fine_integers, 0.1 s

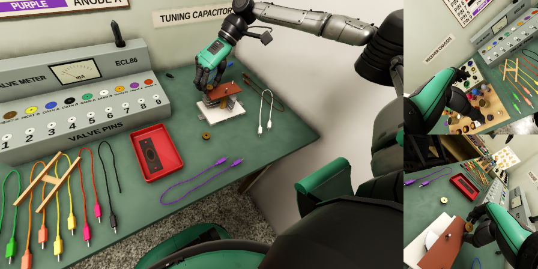R 507 -287 904, 1 0 -100, -17 99 0, 29, tips 15 25 124, 24 69 125, 6 69 125, -10 40 66, -22 39 60. L 320 378 1071, 0 0 -100, -100 0 0, 96, tips 15 12 123, 21 -106 124, 4 -106 125, -13 -107 122, -28 -104 102. Base. Head -28 47. Camera 134 -37 1259, 49 -32 -82, -46 -89 7
50724,-28734,90356,-2707,31242,8,2865,1537,2524,12448,2372,6887,12531,634,6891,12488,-1000,4010,6595,-2155,3872,5969,31989,37756,107143,-22224,22196,4,9600,1510,1202,12308,2107,-10567,12423,401,-10620,12530,-1251,-10690,12154,-2811,-10438,10221,0,0,0,-4814,8199

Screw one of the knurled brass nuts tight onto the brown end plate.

50705,-28703,90306,-11014,29413,-92,2843,1578,2574,12447,2370,6892,12529,631,6850,12483,-1006,4005,6583,-2129,3869,5979,31991,37796,107103,-22233,22204,2,9600,1510,1202,12308,2107,-10567,12423,401,-10620,12530,-1251,-10690,12154,-2811,-10438,10221,-13,5,0,-4812,8197
